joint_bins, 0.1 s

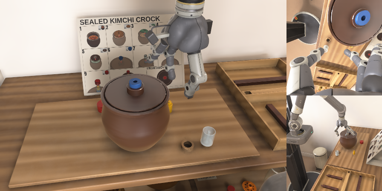R joints -16 17 3 119 -14 51 -5, 491 141 1101, 0 0 -100, 98 18 0, 63, tips 0 -44 176, 30 121 161, 0 42 179, -30 124 158. Torso joints 886. Base. Camera 19 356 1444, 77 -19 -61, -24 -97 0

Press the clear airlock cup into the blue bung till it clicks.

133 128 126 137 131 118 124 106 128 128 128 128 128 129 128 128 128 128 128 128 128 128 128 128
